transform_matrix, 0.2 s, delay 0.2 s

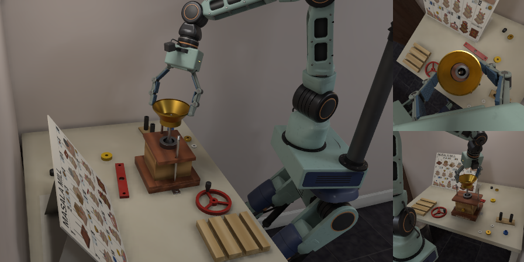R 492 9 248, 22 37 -90, 85 -52 -1, 116. Camera 648 1057 783, -19 -85 -50, -98 16 11
matrix: 0.474 0.854 0.216 0.492 0.769 -0.521 0.370 0.009 0.429 -0.010 -0.903 0.248; gripper: 0.116

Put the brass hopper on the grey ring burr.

matrix: 0.477 0.852 0.218 0.491 0.769 -0.524 0.366 0.009 0.426 -0.007 -0.905 0.195; gripper: 0.104
